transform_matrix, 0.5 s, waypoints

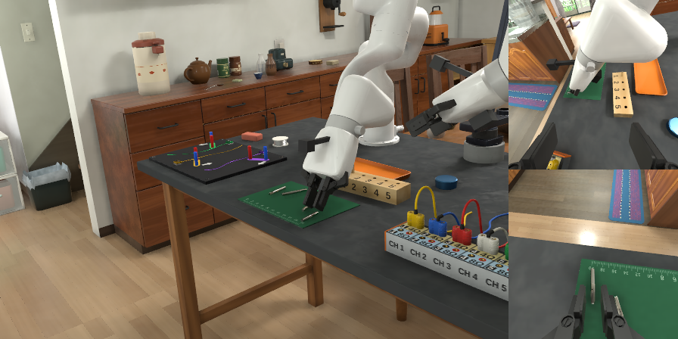R 566 1 42, 60 13 -79, 21 -98 0, 20. L 412 159 191, 34 -75 -57, -94 -26 -22, 89. Camera 1207 841 454, -48 -82 -31, -85 53 -8
right matrix: 0.776 0.208 0.596 0.566 0.163 -0.978 0.129 0.001 0.609 -0.003 -0.793 0.042; gripper: 0.020
left matrix: -0.014 -0.941 0.339 0.412 -0.614 -0.260 -0.745 0.159 0.789 -0.218 -0.574 0.191; gripper: 0.089

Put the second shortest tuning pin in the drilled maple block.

right matrix: 0.769 0.217 0.601 0.567 0.171 -0.976 0.133 0.002 0.616 0.000 -0.788 0.029
